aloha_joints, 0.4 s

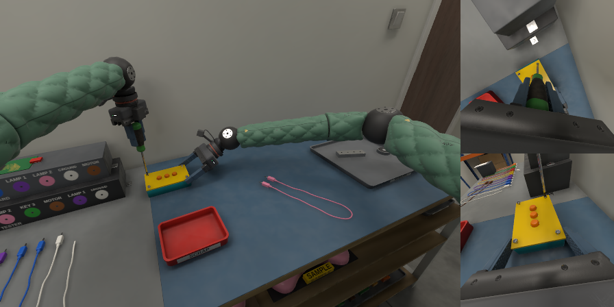R joints 91 35 -99 86 -38 34 -61, 912 24 32, 14 87 -47, 99 -15 0, 100. L joints 109 25 -102 66 107 -93 79, 967 146 180, 0 -1 -100, 63 -78 0, 29. Torso joints 455. Base. Camera 267 210 487, 74 -44 -51, -53 -85 -4
[1.894, 0.441, -1.775, 1.160, 1.865, -1.621, 1.379, 0.27, 1.591, 0.605, -1.723, 1.504, -0.657, 0.597, -1.061, 0.91, 0.455, 0.000, 0.000, 0.000]

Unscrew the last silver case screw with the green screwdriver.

[1.930, 0.426, -1.849, 1.151, 1.911, -1.582, 2.241, 0.09, 1.592, 0.605, -1.726, 1.504, -0.658, 0.598, -1.059, 0.80, 0.455, 0.000, 0.000, 0.000]
